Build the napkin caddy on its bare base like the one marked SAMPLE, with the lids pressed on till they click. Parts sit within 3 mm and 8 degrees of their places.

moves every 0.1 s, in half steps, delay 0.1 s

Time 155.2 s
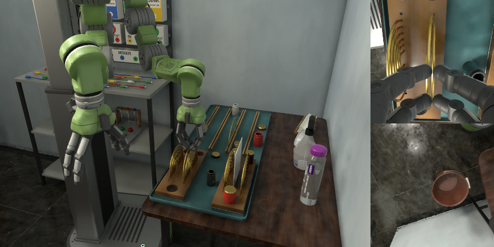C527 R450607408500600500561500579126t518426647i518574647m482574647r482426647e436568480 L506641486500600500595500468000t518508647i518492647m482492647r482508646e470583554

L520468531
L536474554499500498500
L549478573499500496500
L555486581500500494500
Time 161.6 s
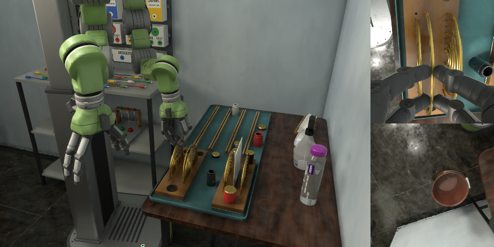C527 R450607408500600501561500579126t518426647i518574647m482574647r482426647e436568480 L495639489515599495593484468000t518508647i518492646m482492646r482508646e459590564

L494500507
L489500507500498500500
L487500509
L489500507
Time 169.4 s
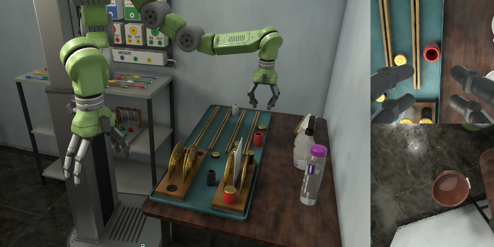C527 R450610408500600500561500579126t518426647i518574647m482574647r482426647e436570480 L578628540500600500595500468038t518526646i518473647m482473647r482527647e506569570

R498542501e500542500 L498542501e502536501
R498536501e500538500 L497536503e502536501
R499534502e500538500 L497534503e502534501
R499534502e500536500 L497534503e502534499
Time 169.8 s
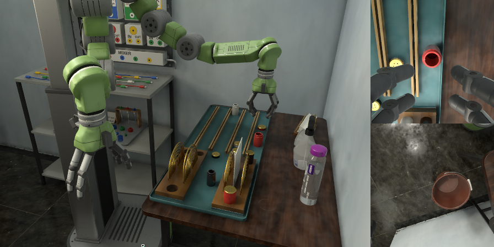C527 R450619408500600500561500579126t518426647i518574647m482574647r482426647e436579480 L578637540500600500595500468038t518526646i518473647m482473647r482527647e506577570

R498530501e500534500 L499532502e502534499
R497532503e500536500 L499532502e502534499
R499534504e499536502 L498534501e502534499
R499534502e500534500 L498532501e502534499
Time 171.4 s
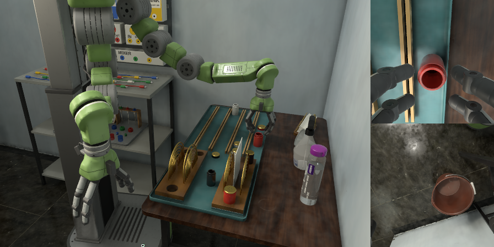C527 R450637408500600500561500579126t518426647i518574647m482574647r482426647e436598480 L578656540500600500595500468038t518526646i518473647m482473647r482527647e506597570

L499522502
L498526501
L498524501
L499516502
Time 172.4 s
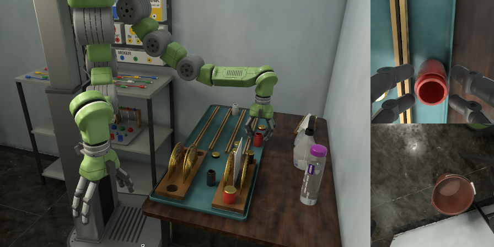C527 R450637408500600500561500579126t518426647i518574647m482574647r482426647e436598480 L578663540500600500595500468037t518526646i518473647m482473647r482527647e506598570

Lt500496500i500505500m500505500r500494500
Lt500496501i500505500m500505500r500494500
Lt500496501i500505500m500505500r500494500
Lt500496500i500505500m500505500r500494500
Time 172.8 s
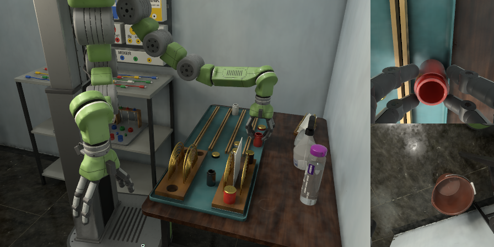C527 R450637408500600500561500579126t518426647i518574647m482574647r482426647e436598480 L578663540500600500595500468027t518521646i518479647m482479647r482520647e506598570

Lt500494500i500505500m500505500r500494500
Lt500494500i500501500m500505500r500499500
Lt500499500i500502500m500502500r500497499
Lt500497498i500508497m500507497r500492497
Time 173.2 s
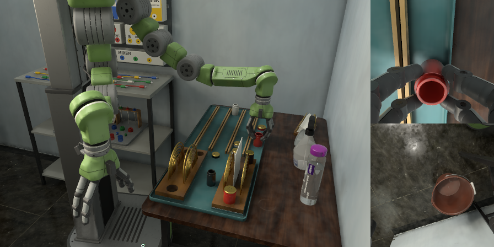C527 R450637408500600500561500579126t518426647i518574647m482574647r482426647e436598480 L578663540500600500595500468019t518517647i518482647m482483647r482516648e506598570

Lt500493496i500513495m500512495r500486494
L498498501t500492496i500513495m500512495
L498480501
L496458501
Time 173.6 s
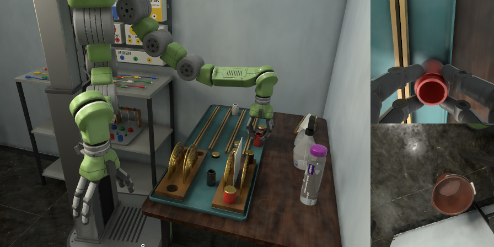C527 R450637408500600500561500579126t518426647i518574647m482574647r482426647e436598480 L578663540500600500595500468016t519516646i518484646m482484646r482515646e506598570

L483450489
L465452471r500488496
L447452455
L434454443
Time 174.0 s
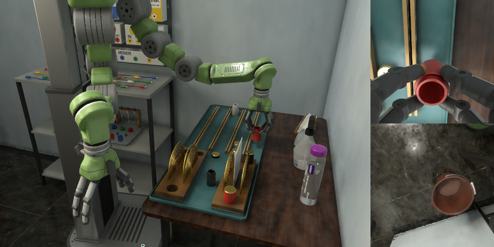C527 R450637408500600500561500579126t518426647i518574647m482574647r482426647e436598480 L574653537501600500595499468016t519515646i518484646m482484646r482515646e504598569

L427458437
L425460436
L425462436
L424464434
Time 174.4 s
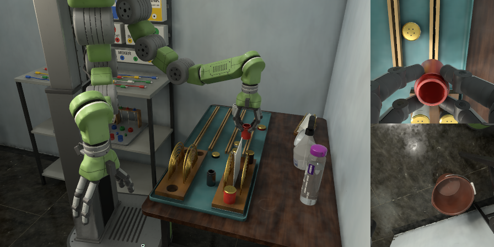C527 R450638408500600501561500579126t518426647i518574647m482574647r482426647e436598480 L559644523501600500595499468016t519515646i518484646m482484646r482515647e495600564

L422468433
L422470433
L424472434
L424474434
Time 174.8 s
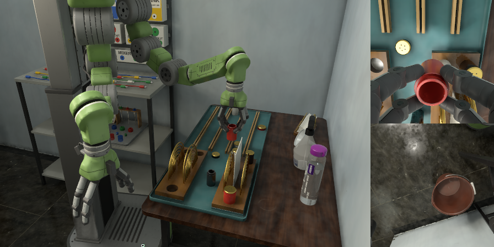C527 R450637408500600500561500579126t518426647i518574647m482574647r482426647e436598480 L542637508501600500595499468016t519515646i518484646m482484646r482515647e488599557

L422476433
L422476433
L422480433
L422484431
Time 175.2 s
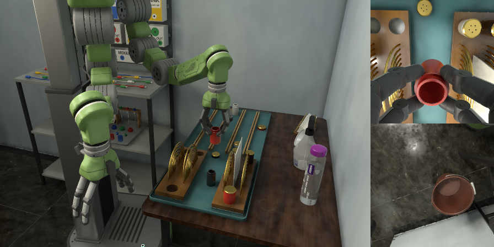C527 R450637408500600500561500579126t518426647i518574647m482574647r482426647e436598480 L526632493501600500595500468016t519515646i518484646m482484646r482515647e481596550

L420488431
L420492432
L420500432
L422508433
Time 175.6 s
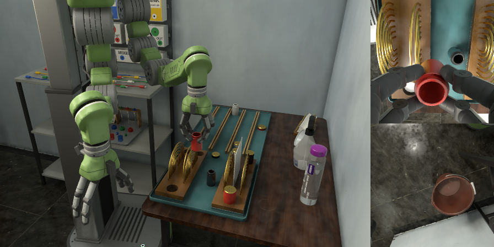C527 R450637408500600500561500579126t518426647i518574647m482574647r482426647e436598480 L509629477500600500595500468016t519515646i518484646m482484646r482515647e475594541

L428524439
L437542446
L456566464
L478584483
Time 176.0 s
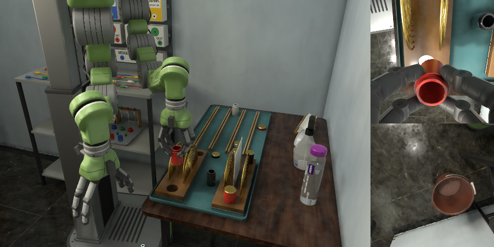C527 R450637408500600500561500579126t518426647i518574647m482574647r482426647e436598480 L493635463500600501595500468016t519515646i518484646m482484646r482515647e469594532

L492584498
L499570502
L501544504
hold
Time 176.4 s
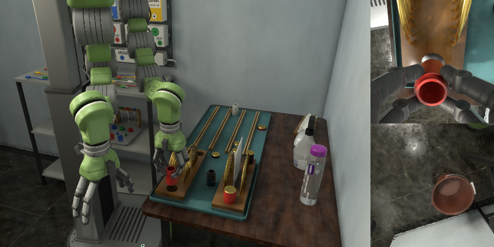C527 R450637408500600500561500579126t518426647i518574647m482574647r482426647e436598480 L490652460500600501595500468016t519515646i518484646m482484646r482515647e467598533

hold
hold
hold
hold
hold
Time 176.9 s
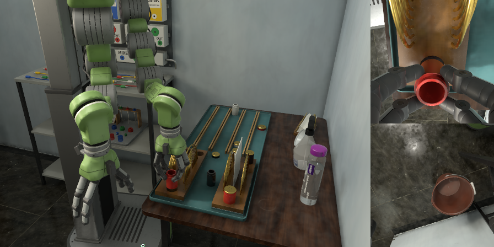C527 R450637408500600500561500579126t518426647i518574647m482574647r482426647e436598480 L490654460500600500595500468016t519515646i518484646m482484646r482515647e467599534

Lt499494498r501488495
L499498504
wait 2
L499500502
L499502502
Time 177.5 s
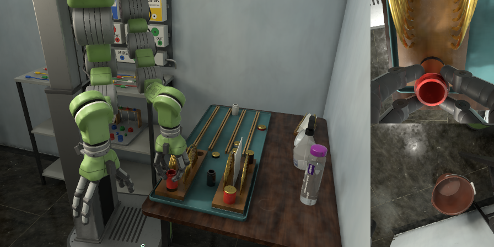C527 R450637408500600500561500579126t518426647i518574647m482574647r482426647e436598480 L490654460500600500595500468016t518516646i518484646m482484646r482515646e467599534

L499504504
L499506504
L499510502
L498512501
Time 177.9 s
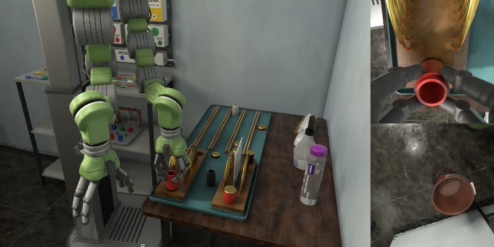C527 R450637408500600500561500579126t518426647i518574647m482574647r482426647e436598480 L490656460500600500595500468016t518516646i518484646m482484646r482515646e467599534

L498512501
L499514502
L499514502
L499510502
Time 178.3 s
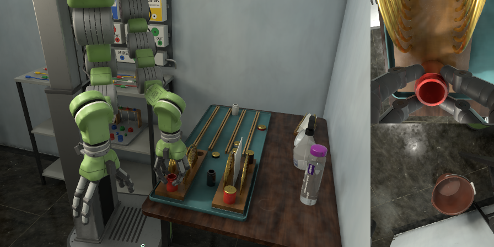C527 R450637408500600500561500579126t518426647i518574647m482574647r482426647e436598480 L490659460500600500595500468016t518516646i518484646m482484646r482515646e467599534

L498504501
hold
hold
L499498504
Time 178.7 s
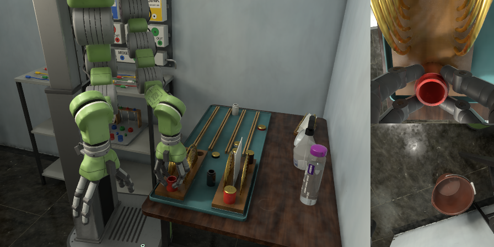C527 R450637408500600500561500579126t518426647i518574647m482574647r482426647e436598480 L490661460500600500595500468016t518516646i518484646m482484646r482515646e467599534

hold
Lt500496499i500509497m500509497r500491497
Lt500499499i500503499m500503499r500497499
Lt500501500i500499500m500499500r500501500
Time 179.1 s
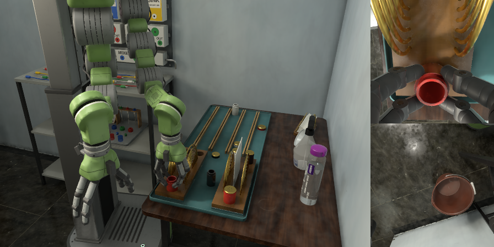C527 R450637408500600500561500579126t518426647i518574647m482574647r482426647e436598480 L490661460500600500595500468016t518516646i518484646m482484646r482515647e467600534

Lt500501500m500498500r500501500
Lt500502500i500498500m500498500r500501500
Lt500502500i500498500m500498500r500502500
Lt500506500i500494500m500494500r500507500
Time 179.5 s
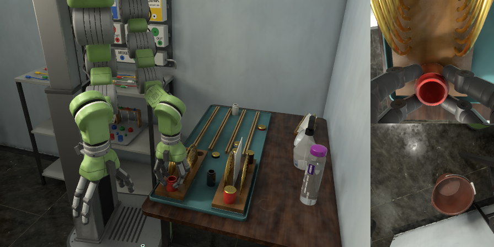C527 R450637408500600500561500579126t518426647i518574647m482574647r482426647e436598480 L490661460500600500595500468021t519518646i518482646m482482646r482517647e467600534

Lt500506500i500493500m500494500r500508499
Lt500504500i500495500r500506500
Li500498500
L499494502
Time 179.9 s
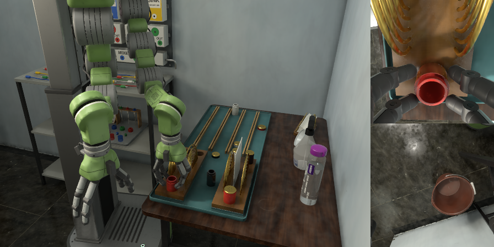C527 R450637408500600500561500579126t518426647i518574647m482574647r482426647e436598480 L490661460500600500595500468033t519524646i518475647m482477646r482524646e467600534

L499476502500496500500i500501500
L499458502500492500500
L504456501500482500500
L511462499500470500500
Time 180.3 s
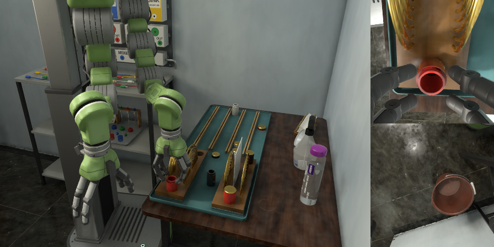C527 R450637408500600500561500579126t518426647i518574647m482574647r482426647e436598480 L491655460500600500596500472032t519524646i518476647m482476647r482524647e467599534

L520472497500464500500
L526478495500462500500
L530482496500464500500
L532486497500464500500
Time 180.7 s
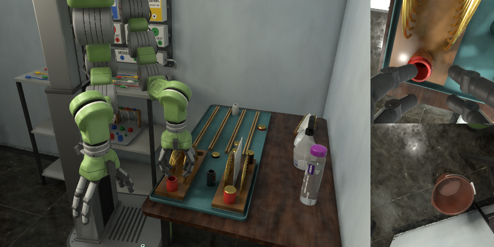C527 R450637408500600500561500579126t518426647i518574647m482574647r482426647e436598480 L496649459500600500600500499032t519524646i518476647m482476647r482524647e469596532

L534490500500464500500
L533492501500464500500
L534496504500464500500
L536498506500462500500
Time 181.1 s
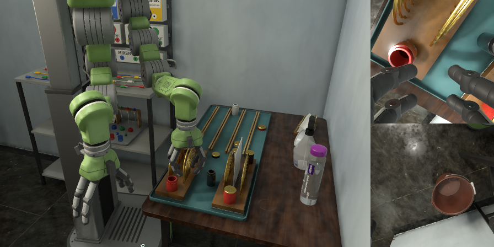C527 R450637408500600500561500579126t518426647i518574647m482574647r482426647e436598480 L503648459500600500596500526032t519524646i518476647m482476647r482524647e474592530

L535502510500462500500
L533502514498464499500
L533504516498464499500
L530506519500464500500
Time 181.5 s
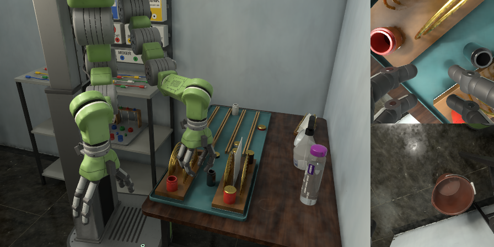C527 R450638408500600500561500579126t518426647i518574647m482574647r482426647e436598480 L511648461500600500585500553032t519524646i518476647m482476647r482524647e478590530

L527506523500464500500
L526506524501464498500
L524510526501464498500
L521512527500464500500
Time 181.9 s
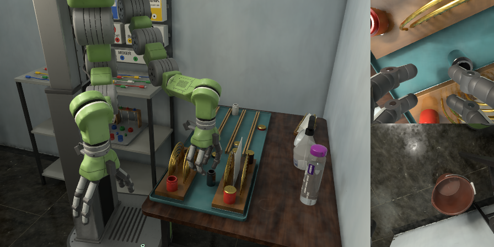C527 R450637408500600500561500579126t518426647i518574647m482574647r482426647e436598480 L518650465500600500567500574032t519524646i518476647m482476647r482524647e481591533

L521512529500464500500
L518512530500462500500
L516518530500462500500
L513518525500466500500
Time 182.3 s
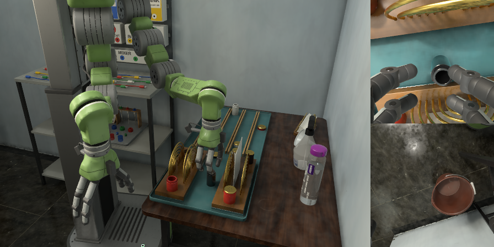C527 R450637408500600500561500579126t518426647i518574647m482574647r482426647e436598480 L522654471500600500543500590032t519524646i518476647m482476647r482524647e482595537

L506512516500480500500
hold
hold
hold
hold
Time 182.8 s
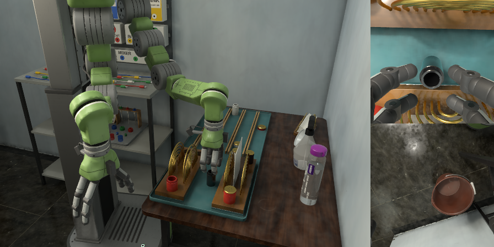C527 R450638408500600500561500579126t518426647i518574647m482574647r482426647e436598480 L524656473500600500532500595032t519524646i518476647m482476647r482524647e483597539

hold
L498498501
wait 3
L498504501
L497512503
L499518504
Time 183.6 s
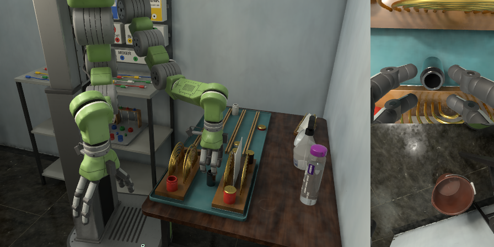C527 R450637408500600500561500579126t518426647i518574647m482574647r482426647e436598480 L523657473500600500532500595032t519524646i518476647m482476647r482524647e483597539

L499522502
L499520502
L498516501
L499508502
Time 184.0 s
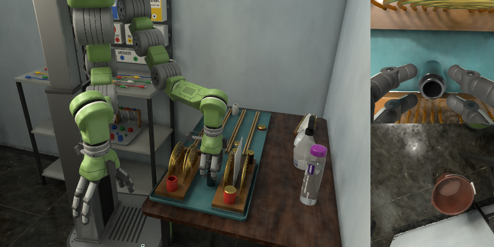C527 R450637408500600500561500579126t518426647i518574647m482574647r482426647e436598480 L524662473500600500532500595032t519524646i518476647m482476647r482524647e483597539

hold
hold
L497498503
hold
Lt500498500i500503500m500503500r500497500
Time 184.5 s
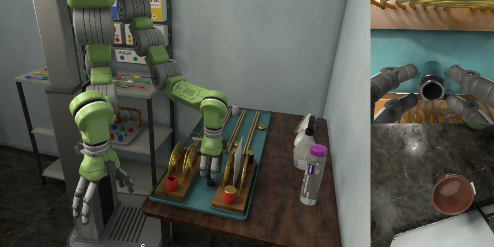C527 R450637408500600500561500579126t518426647i518574647m482574647r482426647e436598480 L524662473500600500532500595032t519524646i518476647m482476647r482524647e482597539

Lt500496500i500505500m500505500r500494500
Lt500496500
Lt500496500i500505500m500505500r500494500
Lt500496500i500505500m500505500r500494500
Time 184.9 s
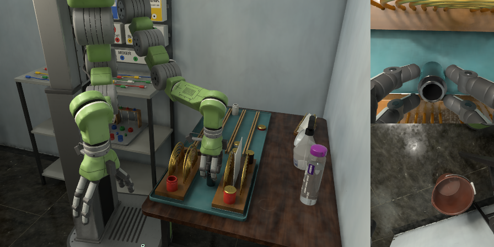C527 R450637408500600500561500579126t518426647i518574647m482574647r482426647e436598480 L523662473500600500532500595025t519521646i518480647m482480647r482520647e482597539

Lt500496500i500505500m500505500r500494500
Lt500496500i500505500m500505500r500494500
Lt500496500i500505500m500505500r500494500
Lt500496500i500505500m500505500r500494499
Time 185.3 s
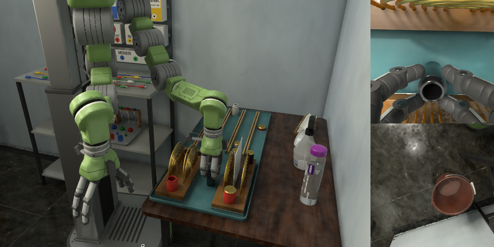C527 R450637408500600500561500579126t518426647i518574647m482574647r482426647e436598480 L523662473500600500532500595015t519516646i518485647m482485647r482514647e482597539

Lt500496500i500500499m500505500r500499499
Lt500495500i500499499m500506499
Lt500495500i500499500m500506500
Lt500495500m500507499
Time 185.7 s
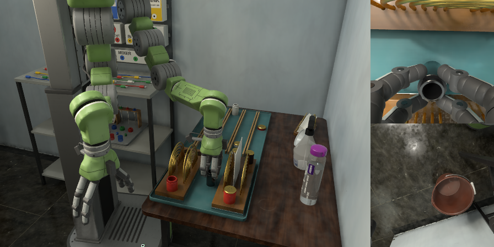C527 R450637408500600500561500579126t518426647i518574647m482574647r482426647e436598480 L523662473500600500532500595010t519512647i518486646m482488647r482512647e482597539

Lt500494499m500507499
Lm500505498
Lt499495497i500507497m500509496r500494498
Lt499492496i500512495m500514494r500490496
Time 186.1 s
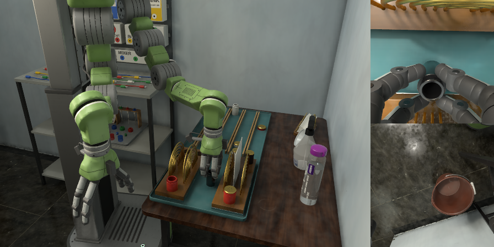C527 R450637408500600500561500579126t518426647i518574647m482574647r482426647e436598480 L523662473500600500532500595009t519510648i518485647m482490648r482512646e482597539

Lt499491495i500513494m500515493r500488495
L499494504t499491496i500511496
L503474511r500490496
L506450523
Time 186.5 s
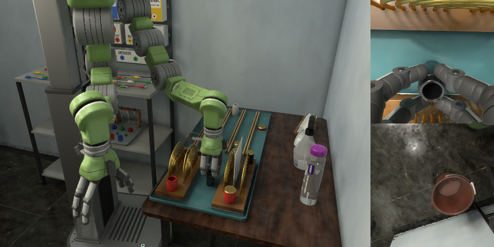C527 R450638408500600500561500579126t518426647i518574647m482574647r482426647e436598480 L523662473500600500532500595005t519509646i518488646m482492647r482510646e482598539

L503434545
L498430564
L490436576
L484448583
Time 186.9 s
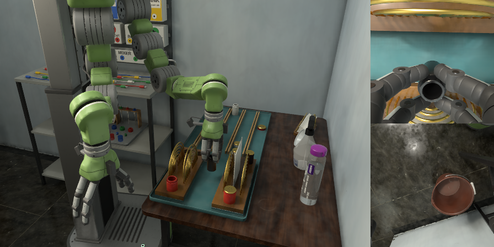C527 R450638408500600501561500579126t518426647i518574647m482574647r482426647e436598480 L524649482500600499532501595005t519509646i518488646m482492647r482510646e481603545

L478464581
L477476577
L475488576
L472500581
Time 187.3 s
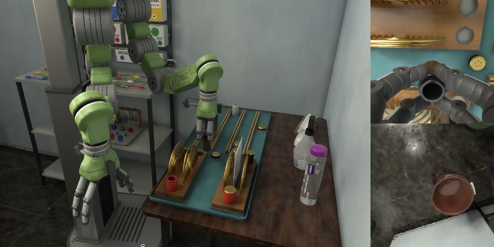C527 R450638408500600501561500579126t518426647i518574647m482574647r482426647e436598480 L520641499500600499532501595005t519509646i518488646m482492647r482510646e476607557

L475520572e462506558
L482542547e472514540
L491556524e481518523
L495560509e487520515
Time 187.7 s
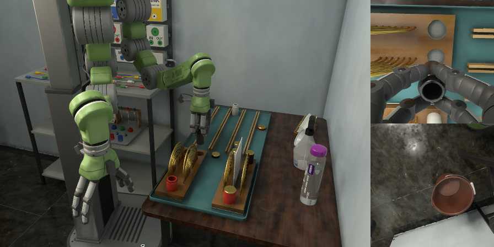C527 R450637408500600501561500579126t518426647i518574647m482574647r482426647e436597480 L515645513500600499532501595005t519509646i518488646m482492647r482510646e469608569

L499546502
L498522501
hold
hold
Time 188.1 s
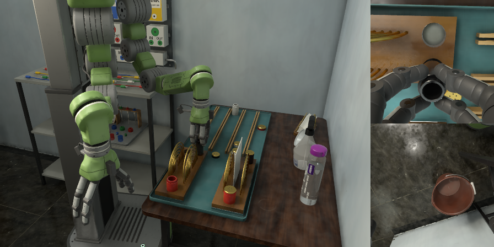C527 R450638408500600500561500579126t518426647i518574647m482574647r482426647e436598480 L515655514500600500532500595005t519509646i518488646m482492647r482510646e467612571

L499498504
hold
hold
L499500502
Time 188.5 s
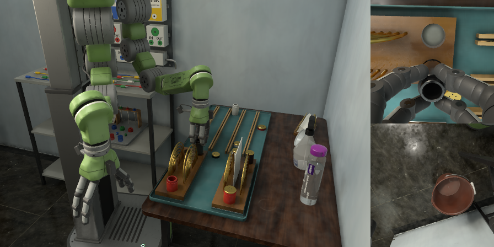C527 R450637408500600500561500579126t518426647i518574647m482574647r482426647e436598480 L515655514500600500532500595005t519509646i518488646m482492647r482510646e467612571

hold
L499498502
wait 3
L499500502
L501504502
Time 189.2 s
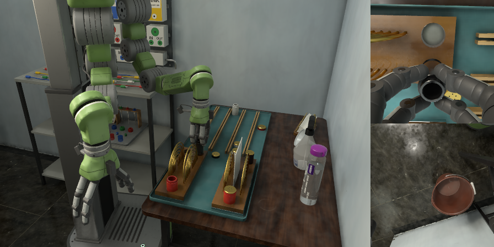C527 R450637408500600500561500579126t518426647i518574647m482574647r482426647e436598480 L515655514500600500532500595005t519509646i518488646m482492647r482510646e467612571

L499508502
L499508502
L499510502
L498514501
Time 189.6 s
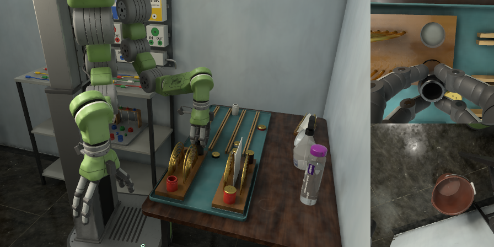C527 R450637408500600500561500579126t518426647i518574647m482574647r482426647e436598480 L515657514500600500532500595005t519509646i518488646m482492647r482510646e467612571

L498516501
L499514502
L499510502
L499506502
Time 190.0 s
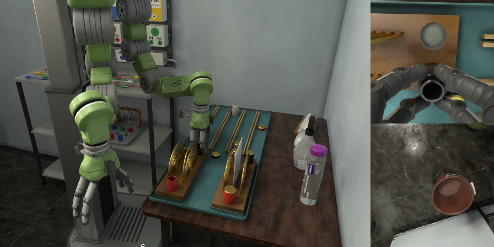C527 R450637408500600500561500579126t518426647i518574647m482574647r482426647e436598480 L515660514500600500532500595005t519509646i518488646m482492647r482510646e467614572

hold
hold
Lt499494497i500508497m500511495r500492497
Lt499502499i500500499m500500498r500501499
Lt499512500i500491500m500489499r500510500
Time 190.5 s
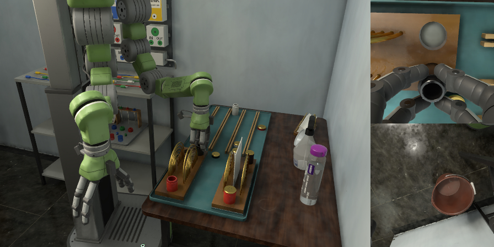C527 R450637408500600500561500579126t518426647i518574647m482574647r482426647e436598480 L515660514500600500532500595005t519509646i518488646m482492647r482510646e467614572

Lt499514500i500488501m500485500r500513501
Lt499514500i500487501m500484500r500514501
Lt500507500i500492501m500490501r500508501
Lt500501500i500497500m500497500r500503500
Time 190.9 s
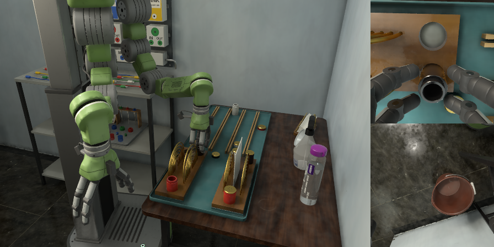C527 R450637408500600500561500579126t518426647i518574647m482574647r482426647e436598480 L515661514500600500532500595032t518524646i518477647m482477646r482523646e467614572

hold
L498486501i500501500
L498464501500502500500
L504450514500510500500
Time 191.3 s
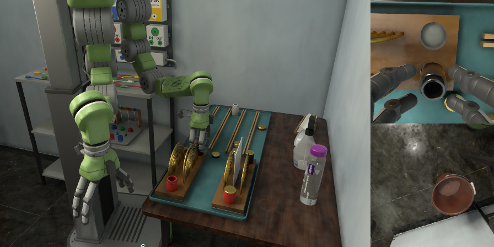C527 R450637408500600500561500579126t518426647i518574647m482574647r482426647e436598480 L515659514500600500532500595032t519524646i518476647m482476646r482524646e467614572

L515446534500520500500
L525452555500528500500
L533464572500534500500
L538476584500536500500
